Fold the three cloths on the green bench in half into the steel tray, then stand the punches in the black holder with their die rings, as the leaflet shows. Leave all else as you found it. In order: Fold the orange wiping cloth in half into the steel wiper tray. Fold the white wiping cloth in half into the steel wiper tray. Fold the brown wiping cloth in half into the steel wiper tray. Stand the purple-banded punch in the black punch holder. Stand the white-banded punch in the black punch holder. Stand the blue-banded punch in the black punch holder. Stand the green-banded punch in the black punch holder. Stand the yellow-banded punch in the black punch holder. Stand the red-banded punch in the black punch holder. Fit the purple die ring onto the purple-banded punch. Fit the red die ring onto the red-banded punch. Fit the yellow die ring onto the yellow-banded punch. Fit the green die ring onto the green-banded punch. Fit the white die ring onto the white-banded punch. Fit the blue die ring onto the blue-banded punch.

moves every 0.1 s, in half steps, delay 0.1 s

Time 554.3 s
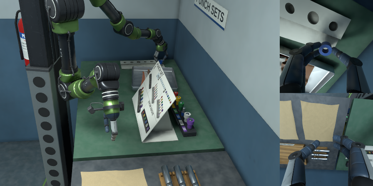C531 R479670463500600500471500596034t500474646i512525647m488525647e427663533 L550726754500600500591500541025t500520645i512478646m488478647e478641687

hold
L496494498
hold
hold
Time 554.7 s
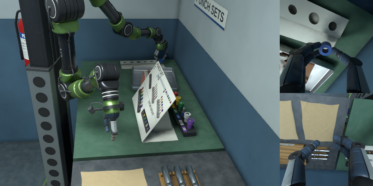C531 R479670463500600500471500596034t500474646i512525647m488525647e427663533 L550724754500600500591500541025t500520645i512479646m488479647e478641686

hold
L499482488500504500500
L502468479501506503500
L505458469501510503500
L505454464500512500500
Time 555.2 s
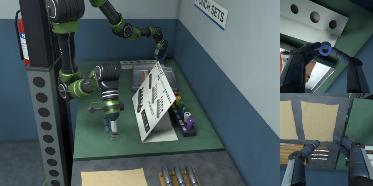C531 R479670463500600500471500596034t500474646i512525647m488525647e427663533 L550721753500600500592500539024t500520645i512479646m488479647e477643685

L502460461500516500500
L505464460500518500500
L504470457500522500500
L505472458500524500500
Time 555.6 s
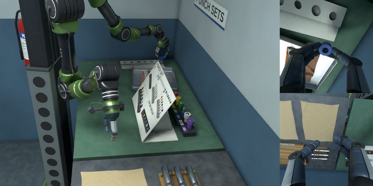C531 R479670463500600500471500596034t500474646i512525647m488525647e427663533 L551715747500600501595500531024t500520645i512479646m488479647e474647680

L505476455500528500500
L505476455500528500500
L505478451498530499500
L507478450498530499500
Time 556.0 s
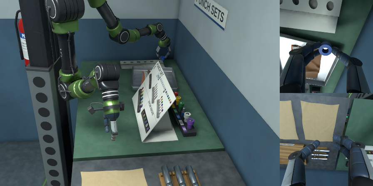C531 R479670463500600500471500596034t500474646i512525647m488525647e427663533 L552712740500600501599500517024t500520645i512479646m488479647e473649677

L505480449498532499500
L506482447500532500500
L507482445500532500500
L508484444500534500500
